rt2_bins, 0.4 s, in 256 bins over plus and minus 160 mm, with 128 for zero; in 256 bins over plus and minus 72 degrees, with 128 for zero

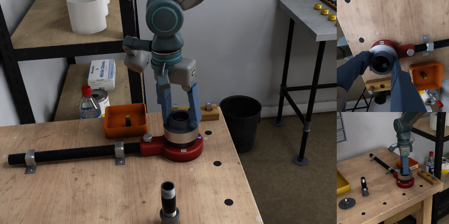R 639 -186 91, 1 1 -100, 74 -67 0, 53. Camera 862 514 594, -25 -79 -55, -94 33 -5

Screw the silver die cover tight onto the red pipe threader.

0 122 123 128 128 128 89 70
